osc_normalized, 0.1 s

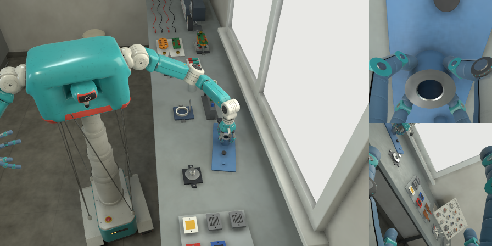R 376 -285 352, 11 99 -7, 94 -8 33, 126, tips 0 -73 123, 72 0 123, 0 72 123, -72 0 123. L 321 642 44, 0 -1 -100, 44 -90 1, 44, tips 0 27 123, 28 0 123, 0 -30 123, -30 0 123. Base. Camera 1338 43 1240, -69 25 -68, 34 94 0

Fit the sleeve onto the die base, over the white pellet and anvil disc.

[0.000, 0.000, 0.000, 0.000, 0.000, 0.000, -1.00, 0.000, 0.000, 0.000, 0.000, 0.000, 0.000, 0.000, 0.000, 0.000, 0.000, 0.000, 0.000, 0.024, -0.031, 0.092, 0.000, 0.000, 0.000, 0.55, 0.000, 0.000, 0.000, 0.000, 0.000, 0.000, 0.000, 0.000, 0.000, 0.000, 0.000, 0.000, 0.000, 0.000, 0.000]
